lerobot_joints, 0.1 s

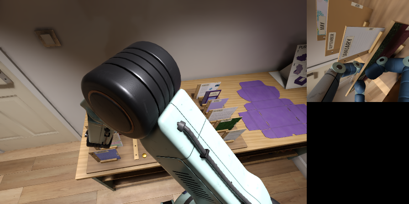R joints -50 39 116 -121 32 -9, 445 390 138, 68 18 -71, -73 17 -66, 22, tips 0 15 132, 16 13 107, -16 13 107. Torso joints 319. Base. Head -9 52. Camera 44 199 764, 61 -9 -78, -15 -99 0
{"j1.pos": -50.4, "j2.pos": 39.0, "j3.pos": 116.0, "j4.pos": -121.5, "j5.pos": 31.6, "j6.pos": -9.4, "grip.pos": 15, "thumb_x.pos": 0.0, "thumb_y.pos": 15.0, "thumb_z.pos": 132.0, "index_x.pos": 15.9, "index_y.pos": 13.2, "index_z.pos": 106.7, "middle_x.pos": -16.4, "middle_y.pos": 13.3, "middle_z.pos": 106.9, "t1.pos": 319.0, "forward.pos": 0.0, "left.pos": 0.0, "turn_left.pos": 0.0, "pan.pos": -8.5, "tilt.pos": 51.6}

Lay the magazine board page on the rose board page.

{"j1.pos": -53.2, "j2.pos": 39.3, "j3.pos": 117.7, "j4.pos": -122.0, "j5.pos": 41.8, "j6.pos": -5.9, "grip.pos": 22, "thumb_x.pos": 0.0, "thumb_y.pos": 31.6, "thumb_z.pos": 111.1, "index_x.pos": 16.5, "index_y.pos": 9.5, "index_z.pos": 107.9, "middle_x.pos": -16.9, "middle_y.pos": 9.5, "middle_z.pos": 108.1, "t1.pos": 319.1, "forward.pos": -0.2, "left.pos": -0.2, "turn_left.pos": 0.0, "pan.pos": -8.6, "tilt.pos": 51.6}
